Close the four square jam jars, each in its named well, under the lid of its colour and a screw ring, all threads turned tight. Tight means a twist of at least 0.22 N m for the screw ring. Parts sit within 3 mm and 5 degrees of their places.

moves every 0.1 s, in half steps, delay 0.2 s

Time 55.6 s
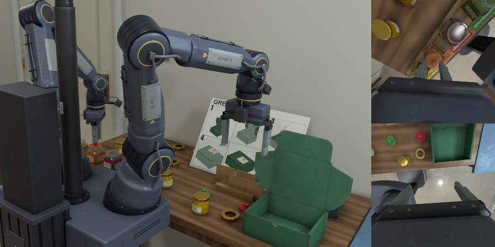C518 R545600508500600500581500442110e480525467 L421641623499600500501500400030e384523587

L593508544493408514500
L593510541492408512500
L592512539489410509500
L592514539488410508500
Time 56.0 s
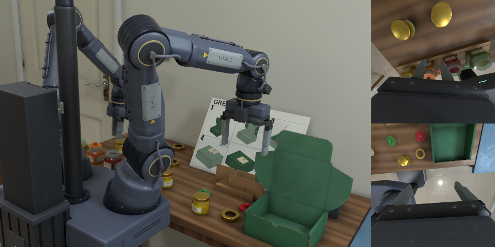C518 R545600508500600500581500442110e480525467 L439640632490599492560500420036e404527598

L596514541487408503500
L598512542486408502500
L598512542486410499500
L598512542486410496500
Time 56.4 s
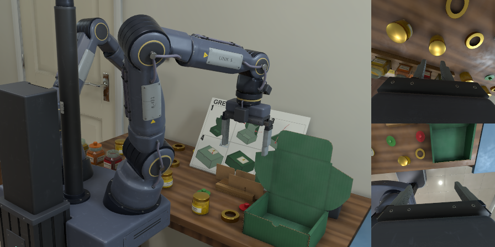C518 R545600508500600500581500442110e480525467 L460643640494597478597500475036e423537608

L600512545488408495500
L602512547488406492500
L602512547488410489500
L603512551490408488500
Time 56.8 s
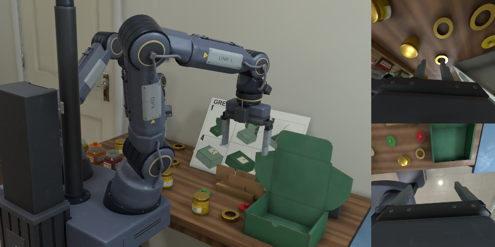C518 R545600508500600500581500442110e480525467 L481646650513594469591501541036e434549615

L600514554494408487500
L597516554495408485500
L591522553497412484500
L580526550501420486500
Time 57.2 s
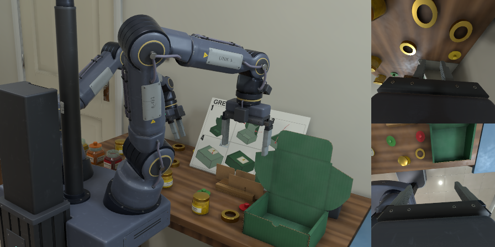C518 R545600508500600500581500442110e480525467 L503649660538590479547501588036e441557617

L554526538504436489500
L527520522503460492500
L506512510503480495500
hold
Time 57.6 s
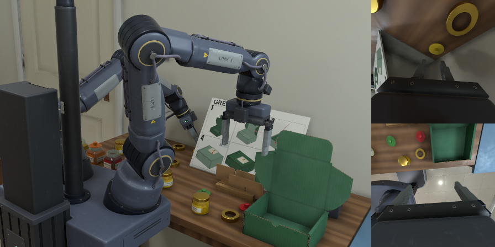C518 R545600508500600500581500442110e480525467 L521655670551586504492501600036e450563615

hold
hold
L497498500
hold
